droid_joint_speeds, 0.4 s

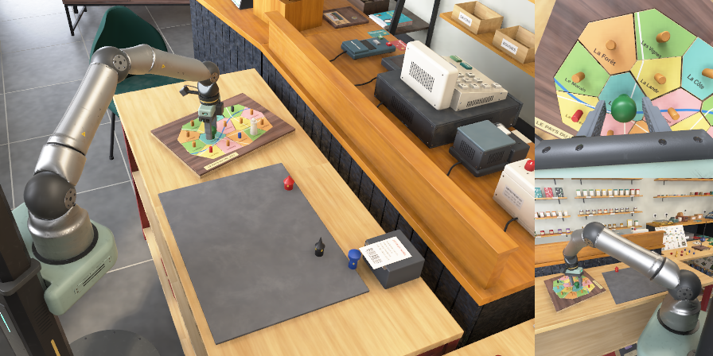R joints -16 59 -31 69 30 60 53, 691 -6 49, 0 -1 -100, 94 33 0, 53. Torso joints 505. Base. Camera -535 -923 1134, 66 37 -65, 50 -87 1

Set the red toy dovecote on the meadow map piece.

[0.02, -0.12, -0.01, 0.00, -0.06, 0.09, -0.07, 0.52, 0.000, 0.000, 0.000, 0.000]
